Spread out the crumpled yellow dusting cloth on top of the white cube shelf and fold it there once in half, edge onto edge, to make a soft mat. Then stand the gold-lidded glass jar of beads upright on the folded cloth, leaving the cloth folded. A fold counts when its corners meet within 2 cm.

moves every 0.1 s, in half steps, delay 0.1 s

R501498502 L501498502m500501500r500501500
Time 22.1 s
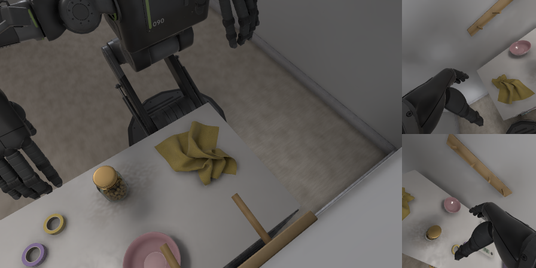C559 R435597299500600500557500418096t515488623i521606624m504606625r487607622l472604602e360586350 L508583360500600500443500582096t515512623i521394624m504394625r487393622l472396602e562540421

R508504510501498497500t500506501i500494501m500494500r500494500l500496502 L500508500500504500500t500494501i500506501m500506500r500506500l500504502
R518512518503494497500t500511501i500489501m500488500r500488500l500491504 L499522498500510500500t500489501i500511501m500512500r500512500l500509504
R534524530504488494500t500511501i500488501m500488500r500488500 L499540492500520500500t500488501i500512501m500512500r500512500
R546536540505484491500t500512500i500488500m500488500r500488500l500496502 L499554487500526500500t500488500i500512500m500512500r500512500l500504502
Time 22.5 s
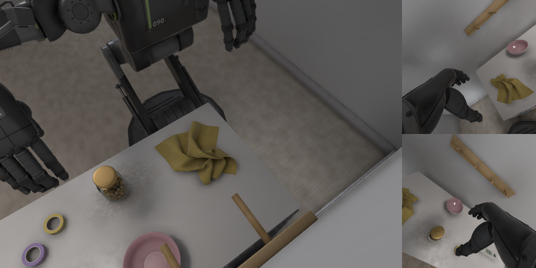C559 R437599301502600502559500419085t515497624i521596626m504597625r487597622l472598605e360588350 L507586359500600500448500585085t515503624i521404626m504403625r488403622l472402605e563541420

R554544547506480489500t500512500i500489500m500488500r500488500l501494503 L498564484498532501500t500488500i500511500m500512500r500512500l501506503
R555546551506480487500t500512500i500490500m500488500r500488500l501489503 L498568484498534501500t500488500i500510500m500512500r500512500l501511503
R556546553507480486500t500512500i500489500m500488500r500488500l500485502 L498570484500534500500t500488500i500511500m500512500r500512500l500515502e528544484
R555548551508480488500t500511500i500490500m500490500r500494500l500487500 L496570484500532500500t500489500i500510500m500507500r500506500l500513500
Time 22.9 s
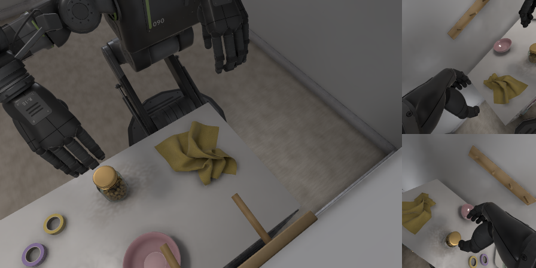C559 R448609311510599506570498428056t515511624i521582626m504582625r488582622l473587609e364603344 L507601356500600500469500595055t515488624i521418626m504418625r488418622l473413609e569550417

R555548551508478488500t500504500i500498500m500499500r500495500 L497568486498532501500t500492499i500504499m500502499r500505500
R555546551506478489500t501516497i500492498m500496499r500496500l500496500 L497568486498534501500t500501500i500502500m500502500l500501500
R554546549508478488500t500501500i500498500m500497500 L498568486498534501500t500499500i500502500m500503500r500503500l500502500
R551546546507480486500t500506499i500494499m500496499 L497566486498534501500t501490498i500507499
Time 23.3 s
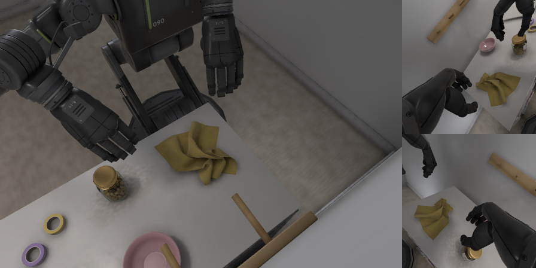C559 R460620322516598514580495440034t515525623i521572625m504575625r488575622l472576609e368616342 L506616352500600500493500600042t515481624i521425625m504424625r488425622l472422609e575560413

R545548542506482487500t499495501i500501500m500499500 L497566488500530500500t500498500i500501500e517546489
R538552536505486491500i500502500 L496566491500524500500t500493499i500504500m500503500
R535562533502490495500t500496501m500501501 L499570492498514501500t499505501i500498500m500501500
R532572530501496497500 L499578492i500498500
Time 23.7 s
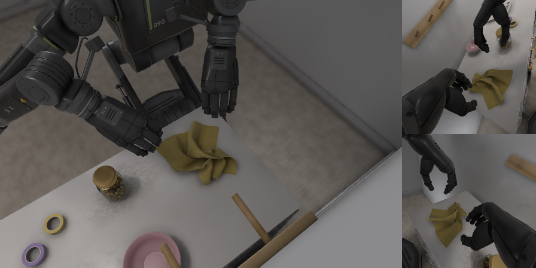C559 R469631330522595521586491450037t515522624i521573625m504573625r488574622l472575609e372627342 L505630349500600500513500599031t515475623i521430625m504428625r488426622l473424609e579571411

R526578526 L498582494m500499500
R521580520 L498582496500500500500e496548480
R515570516 L499570498
R511552511 L500552500
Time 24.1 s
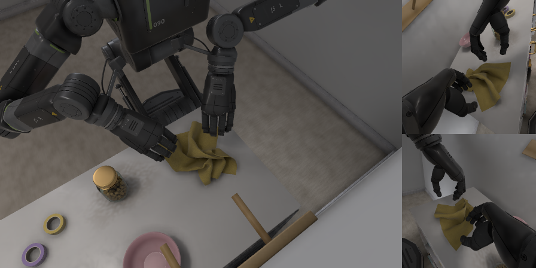C559 R475648335522595521586491450039t515520625i521574625m504574626r488574622l472575609e373636348 L505648347500600500514500599038t515480624i521427625m504427625r488426622l473424609e579582406

R506530509 L500532500
hold
hold
R501498502
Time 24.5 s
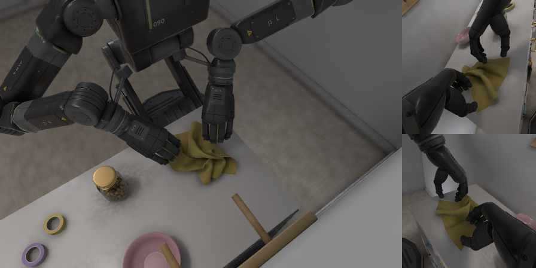C559 R476654336522595521586491450039t515520625i521574625m504574626r488574622l472575609e373640351 L505654347500600500514500599038t515480624i521427625m504427625r488426622l473424609e579587405

R501498502
hold
R501496502
R502494504 L502496504
hold
L502496504
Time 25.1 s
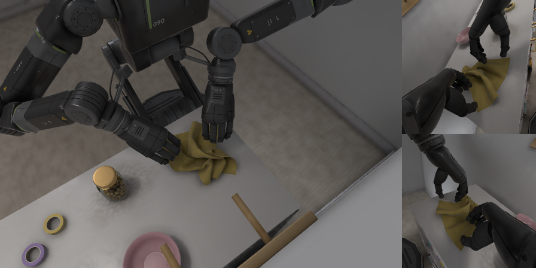C559 R476653336522595521586491450039t515520625i521574625m504574626r488574622l472575609e373640351 L505653347500600500514500599038t515480624i521427625m504427625r488426622l473424609e579587405

hold
hold
R501518502 L501518502
R501536502 L501538502
R500542500 L502546504
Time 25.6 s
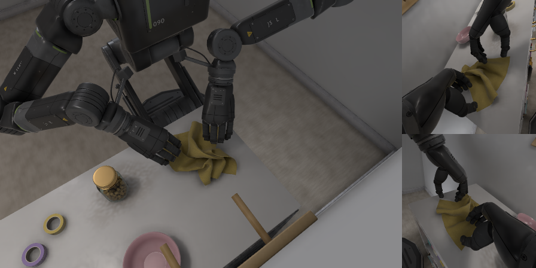C559 R476656336522595521586491450039t515520625i521574625m504574626r488574622l472575609e373640352 L505656347500600500514500599038t515480624i521427625m504427625r488426622l473424609e579588405

R501538502 L502542504e498524494
R501522502 L501524502
R499512503 Lt501499500
hold
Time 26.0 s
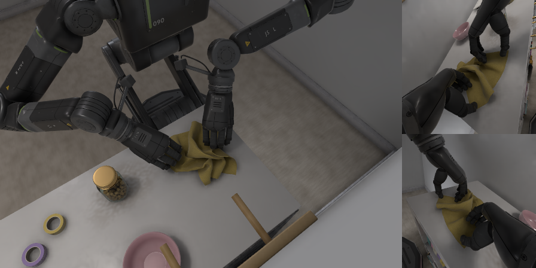C559 R476661336522595521586491450037t516522624i521574625m504574626r488574622l472575609e372643355 L505662347500600499514501599038t514481624i521427625m504427625r488426622l473424609e578592404

Rt499498500
Rt499502500i500498500m500497499r500497500l500497500 Lt501497500i500502500m500502500r500503500l500503500
Rt499504500i500496500m500494499r500495500l500495500 L502512504t501495500i500504500m500504500r500505500l500506500
Rt499503500m500495500l500495500 Lr500505500
Rt499504500i500496500m500496500r500495500l500495500 Li500504500m500504500r500505500l500505500
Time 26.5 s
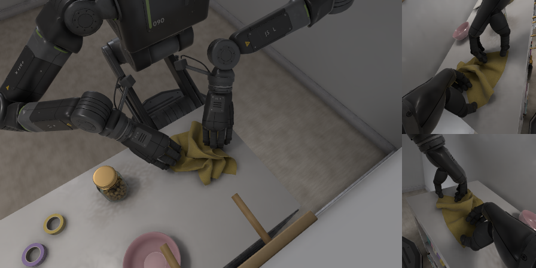C559 R476661336522595521586491450035t516522624i521572625m504571625r488572622l472573609e372643355 L505662347500600499514501599037t514480624i521428625m504429625r488429622l472428609e578592404

Ri500496500m500496500r500495500l500495500 Li500504500m500504500r500505500l500505500
Rt499504500i500496500m500495500r500495500l500495500 Lt502495500i500504500r500505500l500505500
Rt499505500i500496500m500496500r500495500l500495500 Li500504500m500504500r500505500l500505500
Ri500496500m500496500r499495500l500495500 Lt502494500i500504500m500504500r500505500l500505500
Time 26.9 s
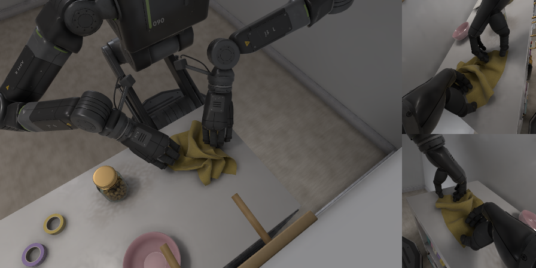C559 R476661336522595520586491451029t516522624i521566625m504565625r488568622l472566609e372643355 L505662347500600499514501599031t513480624i521433625m504434625r488435622l472434609e578592404

R503512501t499506500i500496500m500496500r499495500l500495500 Li500504500m500504500r500505500l500504500
Rt499506500i500496500m500496500r500495500l500495500 Lt502493500i500504500m500504500r500505500l500505500
Rt499506500i500496500m500495500r500495500l500495500 Li500504500m500504501r500505500l500505500
Rt499506500i500496500m500495500r500495500l501495500 Lt501492500i500504500m500504501r500505500l500505500
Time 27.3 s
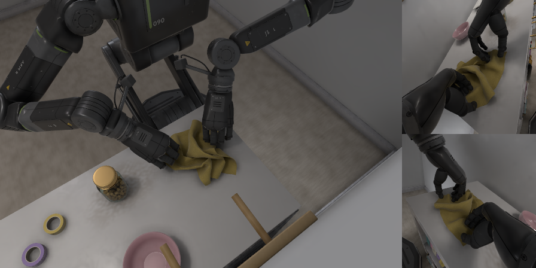C559 R476661336522595520586490451019t516527625i521561625m504560625r487564622l472560609e372643355 L505662347500600500514500599025t514478625i521437625m504439625r488442622l472440609e578592404

Rt499506500i500496500m500495500r500495500l501495500 L502512499t501491499i500505500m500505500r500506500l500505500
Rt499506500i500496500m500495500r500495500l500495500 Lt501490499i500505500m500505500r500506500l500505500
Rt500506500i500495500m500495500r500495500l500495500 Lt502495499i500505500m500505500r500506500l501505500
Rt500506500i500495500m500495500r500495500l500496500 Li500505500m500505500l501504500
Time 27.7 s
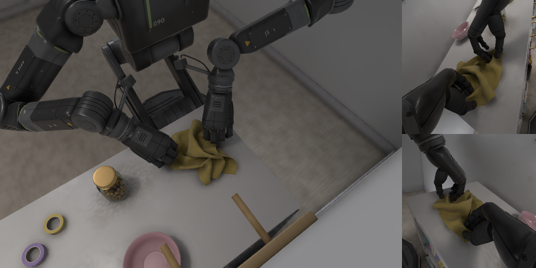C559 R476661336523595519586489451006t515534625i521557625m504554625r488561622l472553609e372643355 L505662347500600500514500599016t513475625i521443625m504445625r488449622l472447609e578592404

Rt500506500i500495500m500495500r500495500 Li500505500m500505500
Rt500506499i500495499m500495500r500495500 Li500505500m500504500
Rt500508499i500494499r500496500 Li500505499m500504500
Rt500510497m500498499r500493500 Lt501491499i500503499m500501500
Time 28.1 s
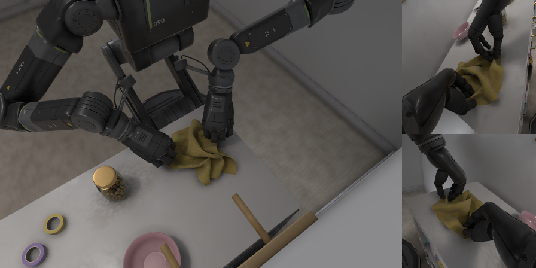C559 R476661335523595519586489451000t515538626i521553626m504550626r488556621l472549609e372643355 L505662347500600499514501599008t514474624i521449626m504451625r488453622l473451609e578592404

Rt502524490i498487495m501494497r500492500 Lt503477494i499509496m500503498
Rt504536482i497480491m501490495 Lt504465487i499514493m500506496
Rt505540478i498478489m501489494r500497499 Lt505466485i499516492m501508496
Rt505539479r500498499
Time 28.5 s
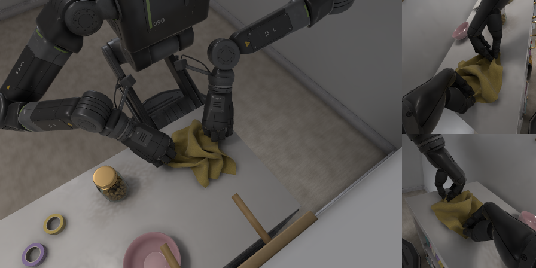C559 R476661336523595519586489451000t515540625i521552626m504550625r488547621l472549609e372643355 L505662347500600500514500599000t514466623i520453624m504454624r488453622l473451609e578593404

R499510503 L503506501t505466484i499518491m502508496
R502496504 L503492501m501509496
R502478504 L503476501t505466484i498519490
R502456504 L501454502t505466484
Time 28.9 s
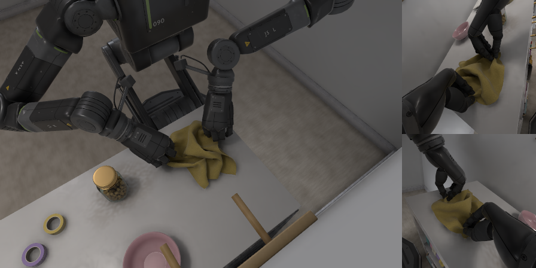C559 R476661336522595520586491450000t516541625i521553626m507551625r488545620l472549609e372643355 L505662347500600500514500599000t514464623i521452625m503454624r488453622l473451609e578592404

R500444504t503531485i498481492m498491496 L500444504
R500450504t502524490i499486494m498493497r500501501 L502448504
R501464502t501520492i499488495m499494497r500502501 L501462502e500472506
R501480502r500501501 L501478502e496480502
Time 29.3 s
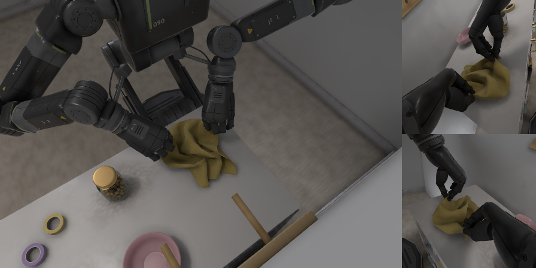C559 R476652336522595521586491450000t515541625i522552626m504550626r488545620l472549609e373639350 L505652347500600499514501599000t514463623i522452625m502454625r488453622l473451609e579586406

hold
R501498502
hold
hold
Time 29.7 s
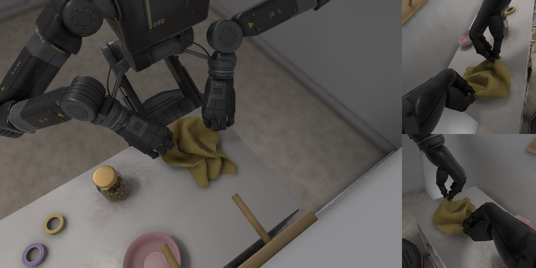C559 R476649336522595521586491450000t516541625i523553626m504551626r488546621l472549609e373638349 L505649347500600500514500599000t514463623i522452625m502454625r488453622l473451609e579584406

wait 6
Lt505467483
hold
hold
hold
hold
hold
R501496502 L503496501
R505480491500504500500 L509480494499494503500
R511460478501508502500e527494470 L516460485500486504500
R515438464500512504500e543486450 L523438478499480507500
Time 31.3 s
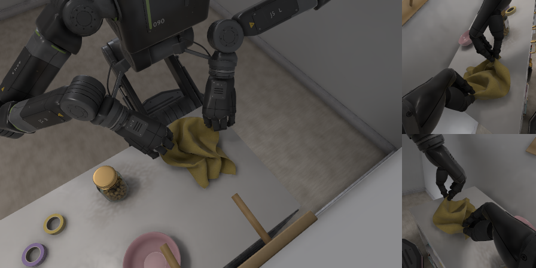C559 R476648335522595521586491449000t516541625i523553626m504551626r488546621l472549609e374638347 L506648347499600500513501599000t514463623i522452625m502454625r488453622l473451609e579583406

R518424454500516504500e554476437 L530424473499474507500
R521414446500518504500e562470434 L535416469497470510500
R522412443500518504500e569466435 L536414466497470510500
R522416443500520504500 L538418465497468510500
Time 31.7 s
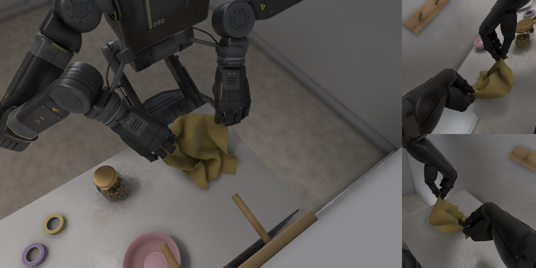C559 R480633325521596519580494440000t516541625i523553626m504551626r488546621l472549609e385633335 L511633340494600498495502600000t514463623i522452625m502454625r488453622l473451609e580576409

R522424443500520504500 L538426465497466510500
R524428441500520504500 L539430463497466510500
R524436441500520504500 L537438463497468510500
R525440438500522504500e551448466 L539440463497466510500e486474497
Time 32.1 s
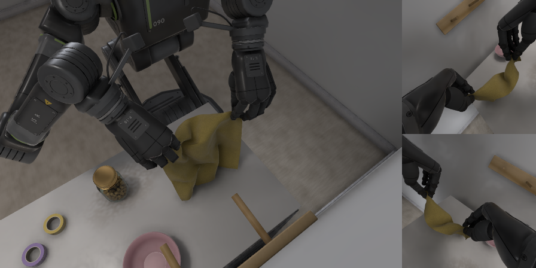C559 R484617312520597516571497430000t516541625i523553626m504551626r488546621l472549609e400625324 L519618332488599494471502596000t514463623i522452625m502454625r488453622l473451609e579570411

R525446440498522505500t502522491i497486495m500493497r500499500e541442473 L538446465497466510500
R522466443498518505500t502526488i497484493m500492496r500499499e536458481 L536466466497468508500
R522496452500514504500t503529486i497482492m501491495r500498499e524484490 L531498470497476508500
R515540468t504532484i496481491m501491495e505516502 L521542478498486505500
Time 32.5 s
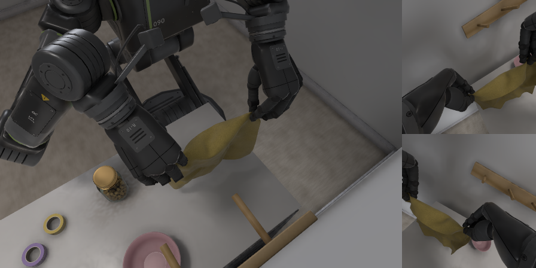C559 R489607299519597513560499420000t515542625i524552626m503550626r488546621l472549609e409614318 L527607324483598489449501586000t514463623i522452625m502454625r488453622l473451609e576566410

R507574491501502502500t505534481i496479490m501490494e482538514 L508574493
R493588514502498504500t505527487i500482492m502491496 L491588515
R480584532504496505500t504519492i499486494m503494497r500501501 L479584534499500498500
R471578546505494507500t503517493i500487495 L472580548
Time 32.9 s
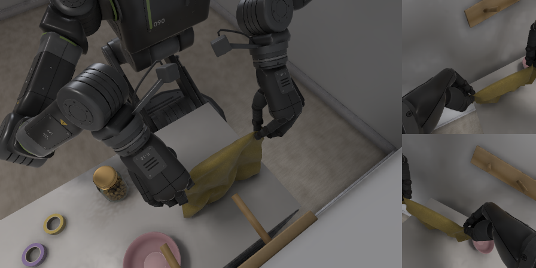C559 R491620295517598514558502418000t513543624i520553626m502550625r488544620l472549609e407620320 L529620321481597487444500583000t514463623i522452625m502454625r488453622l473451609e577572408

R467576552505494507500 L467576552e507526497
R467572552507494506500 L465572553
R464568555507494506500 L462568556
R463562558507494508500e449518534 L460564561
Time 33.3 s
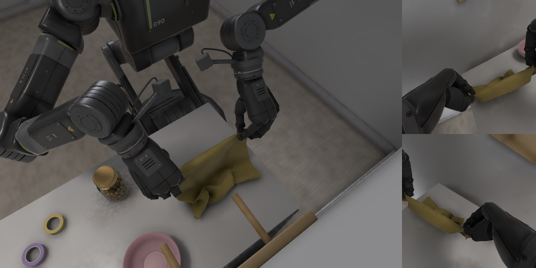C559 R484637305512598519561508421000t514543624i521553626m504551626r488545621l472549609e395626327 L522637331482597487444501583000t514463623i522452625m502454625r488453622l473451609e579579407

R460558561507494508500e451514535 L459560564
R462554561507492508500e451504533 L460554561
R463546558505494507500 L463548558503500501500
R466538555504496505500 L464540555
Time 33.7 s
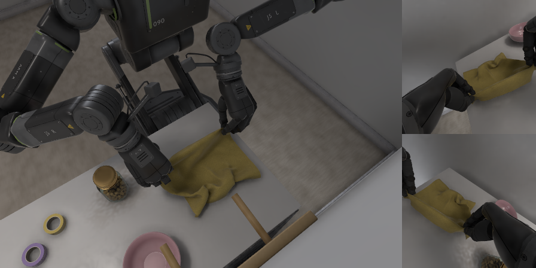C559 R475650318506597524564515425000t514543624i521553626m504551626r488545621l472549609e384629334 L514650344482597487443501582000t514463623i522452625m502454625r488453622l473451609e578585405

R467534552504496505500 L465536553e483524479
R472526544504496505500 L470528544e481518480
R477518535503496503500 L477520535e485514484
R489508520 L487512522
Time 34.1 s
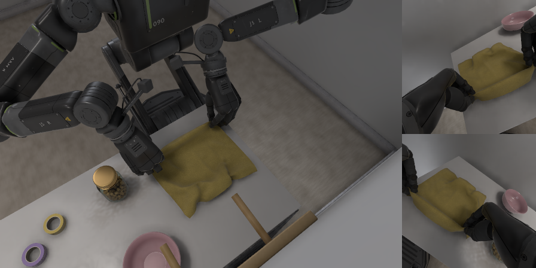C559 R468658328502596527566519427000t514543624i521553626m504551626r488545621l472549609e375625339 L506658354481597488443500582000t514463623i522452625m502454625r488453622l473451609e575590401

R497502508501500502500
R501498502501500502500
R501498502
hold
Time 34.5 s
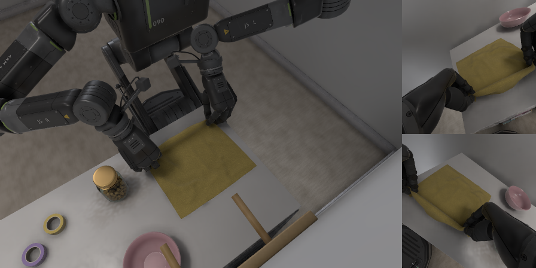C559 R467659331500596528566521428000t514543624i521553626m504551626r488545621l472549609e373624340 L505660357481597488443500582000t514463623i522452625m502454625r488453622l473451609e574592400

Rt503517494i499488496m501494497 L501496502498500501500t505468484
R501496502t502506497i500496498m500501498r499508501l498506501 Lt504480491i498508495m502501497r500496500l498493501
R501494502t501489500i500511500m500514499r499521503l498516501 L501496502t502502499i500487502m500485501r498479502l498481501
R501492502t501479500i500518500m500519499r499523502l500522500 L501494502t501516501i500478500m501476500r499477501l499479501
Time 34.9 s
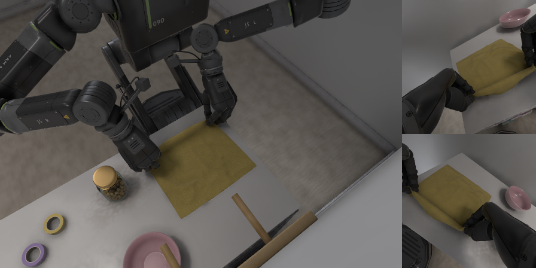C559 R467659331500596528566521428000t514542625i521553626m504552626r488547621l472551610e373624340 L505660357481597487443500583000t514462623i521451625m503453625r488452622l472449609e574592400

R501492502t501479500i500520499m500514500r500519499 L501492502t501521502i500480500m501481500r501481499l502482499
R501492502t500487500m500510500 Lt500515501i500486499m501487499
R501490502t500496500i500505499m500505500l501506499 L499490503t500505501i500494500
R501474502 L499472503m500497500
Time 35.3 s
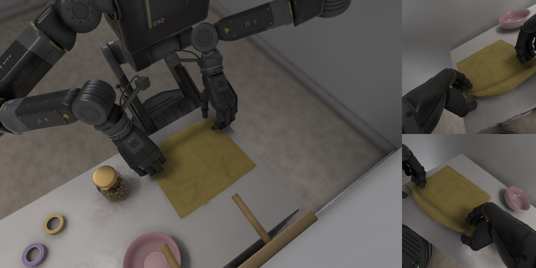C559 R467658330500596528566521428036t515521624i521573626m504570625r487572622l472572610e373624340 L505659357481597487444500583035t515479624i521429625m504429625r488428622l472426609e574591400

R502458499 L503454501
R509452490497502497500 L513450488
R519456473493504494500 L523456471499500498500e510466515
R535470449489508489500 L537472448497500497500e513476516
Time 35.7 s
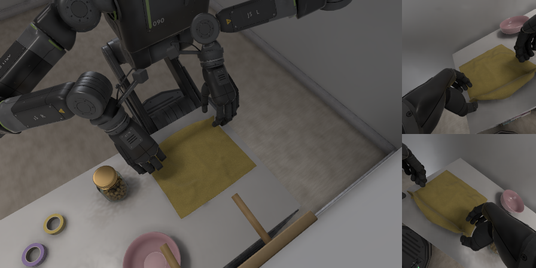C559 R467651329501596527566520427039t515520624i521574625m504574625r487574622l472576609e375623338 L505651356481597487444500583038t515480625i521426625m504427625r488427622l473425609e575587402

R548484431485512484500 L549484430e516490519
R553492423482512482500 L557492421495498498500e515502516
R552496421482512482500 L557496423495498498500e511504511
R545510430485510484500 L550510432495500498500
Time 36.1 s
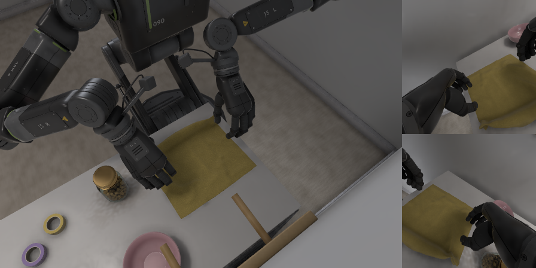C559 R477647315513598517562506422039t515520624i521574625m504574625r487574622l472576609e382628335 L515647342483597485443503582038t515480625i521426625m504427625r488427622l473425609e578584405

R538522444489508489500 L540520445497500497500
R526532464493504494500 L527532465
R514532481497502497500 L514532481
R505518496 L505520496
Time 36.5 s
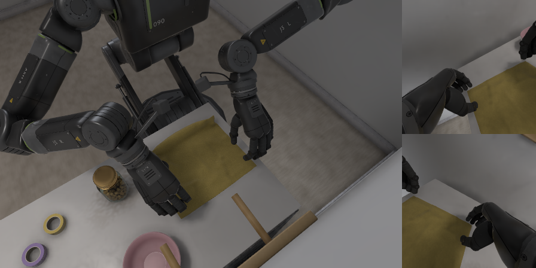C559 R485652302521597509558495418039t515520624i521574625m504574625r487574622l472576609e389634334 L524652329485597484443505582038t515480625i521426625m504427625r488427622l473425609e579588405

hold
R501498502
R501498502
R501502502 L501502502
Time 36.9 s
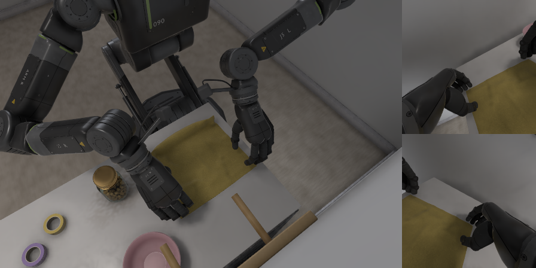C559 R486654301522597509557494418039t515520624i521574625m504574625r487574622l472576609e389635334 L524654329485597483443505582038t515480625i521426625m504427625r488427622l473425609e579590405

R502516504 L501516502
R499530503 L499528503e498514494
R499534503 L499534503e495518493
R499530503 L501530502e496518495
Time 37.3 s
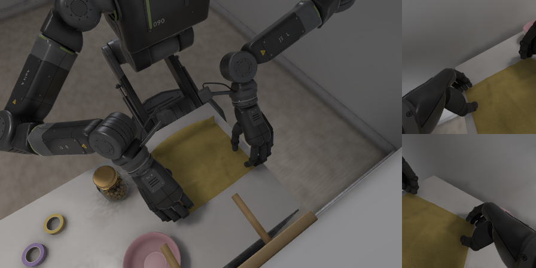C559 R486658302522597509557494418039t515520624i521574625m504574625r487574622l472576609e388637335 L524658329485597483443505582038t515480625i521426625m504427625r488427622l473425609e579592404

R502516504 L499516503e499512498
L500508504e499506498
hold
Rt500499500 Lt500501500
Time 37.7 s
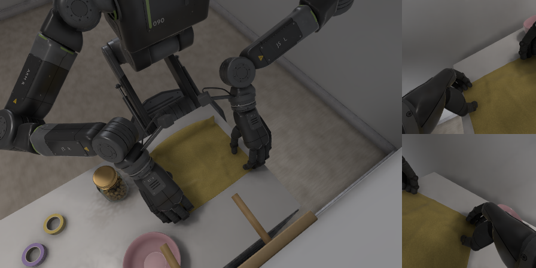C559 R486661302522597508557494418038t515521624i521574625m504574625r487574622l472576609e387638337 L524661329484597483443505582037t515479625i521426625m504427625r488427622l473425609e578593404

Rt500504500i500497500m500497500r500497500l500496500 Lt500496500i500503500m500503500r500504500l500503500
R501504502t500505500i500495500m500495500r500495500l500494500 Lt500495500i500505500m500504500r500505500l500505500
Li500505500m500504500r500505500l500505500
Rt500504500i500495500m500495500r500495500l500495500 Lt500495500i500505500m500504500r500505500l500505500
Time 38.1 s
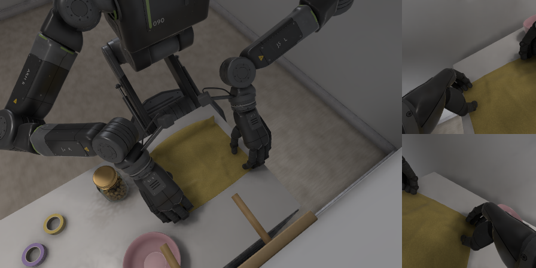C559 R486661302522597509557495418034t515523624i521571625m504571625r487571622l472573609e388638337 L524661329484597483443505582033t515478625i521429625m504429625r488430622l473427609e578593404

Rt500504500i500495500m500496500r500495500l500495500 Lt500495500i500505500m500504500r500505500l500505500
Ri500495500m500496500r500495500l500495500 Lt499495500i500505500m500504500r500505500l500505500
Rt499504500i500495500m500496500r500495500l500495500 Lt499495500i500505500m500505500r499505500l500505500
Rt499504500i500495500m500496500r500495500l500495500 Lt499495500i500505500m500505500r499505500l500505500
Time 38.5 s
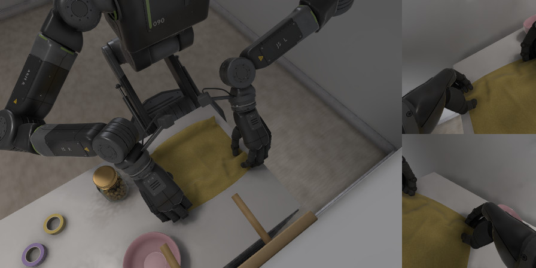C559 R486661301522597508557494418024t516527624i521565625m504566625r487565621l472566609e388638337 L524661328485597483443505582023t516473625i521436625m504434625r488434622l472434609e578593404

Rt499504500i500495500m500496500r500495500l501495500 Lt499495500i500505500m500505500r500506500l500505500
Rt500504500i500495500m500496500r500495500l501495500 Lt500495500i500505500m500505500r500506500l500505500
Rt500504500i500495500m500496500r500495500l500495500 Lt500495500i500506500m500505500r500506500l500505500
Rt500504500i500495500m500496501r500495500l500495500 Lt500494500i500506500m500505500r500506500l500505500
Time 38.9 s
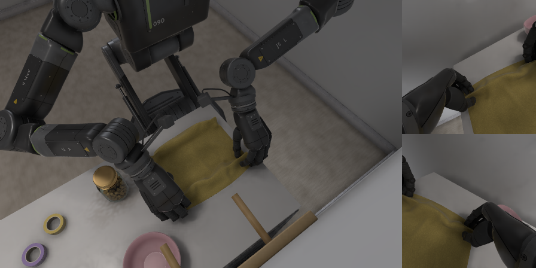C559 R486661301522597508557494418013t515532624i521559625m504560625r487560621l473560609e388638337 L524661328485597483443506582011t515467625i521442626m504440625r488438622l472440609e578593403

Rt500504500i500495500m500496501r500495500l500495500 Lt500494500i500506500m500505500r500506500l500505500
Rt500505500i500494500m500496501r500496500l500495500 Lt500494499i500506499m500505500r500506500l500505500
Rt500505500i500494499m500495500r500495500l500495500 Lt500493499i500507498m500505500r500506500l500505500
Rt500505500i500494498m500495500r500496500l500496500 Lt500492499m500505500r500506500l501504500
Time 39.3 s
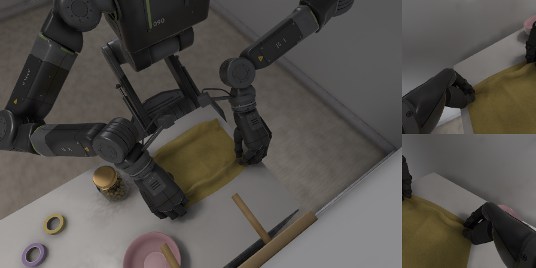C559 R486661301522597508557494418002t515537624i521553626m504555625r487554621l472553609e387638337 L524661328486597483443506582000t515462625i521447626m504446625r487444622l472447609e578593403

Rt500506500m500496501r500496500 Lt500497499i499503499m500505500r500506500
Rt500507500m500496501r500496500 Lt500496499m500504500r500505499
Rt500505498i499498499m500501500 Lt502482493i498511496m501504497
Rt502520493i498490497m500496498 Lt504468486i498518493m501507496
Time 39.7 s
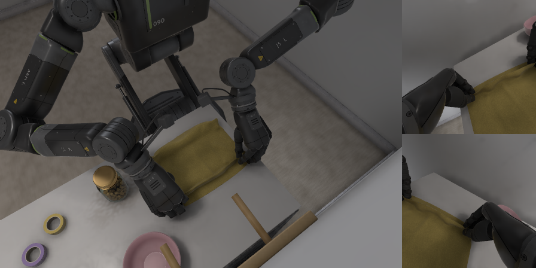C559 R486661301522597508557493418000t515538626i522551626m504550626r487549621l472549609e387638337 L524661328485597482443506582000t514462626i521448626m504449626r487451622l473451609e578593403

Rt504533485i498482493m501492496 Lt506460478i498523489m501510494r500501500
Rt506540479i498478490m501490495 Lt506461479
Rt506539479
hold
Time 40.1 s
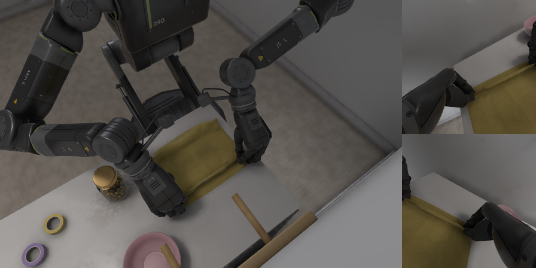C559 R486661301522597508557494418000t514540625i520550626m505550625r487547621l472549609e387638337 L524661328485597483443506582000t514460625i521448626m505449625r487453621l473451609e578593403

R500502504 L500504504
R500488504 L500490504
R500472504 L500474504m500510495
R501452502t505536482i498481491m500491495 L502454504
R499446503t503528488i499485494m500493497 L500446504t504469485i498518492m501508496e503468507
